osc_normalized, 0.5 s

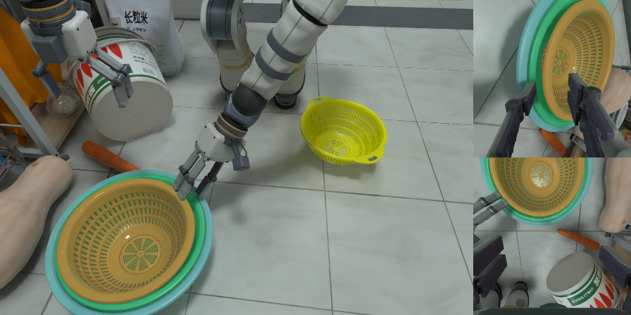R 496 -275 355, 0 0 -100, 0 -100 0, 120. L 534 -111 157, 42 -50 -76, 47 -60 65, 44. Camera 912 48 712, -64 -10 -76, -13 99 -3

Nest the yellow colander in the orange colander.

[0.000, 0.000, 0.000, 0.000, 0.000, 0.000, -1.00, -0.381, 0.616, 0.062, -0.018, 0.014, -0.155, 0.07]
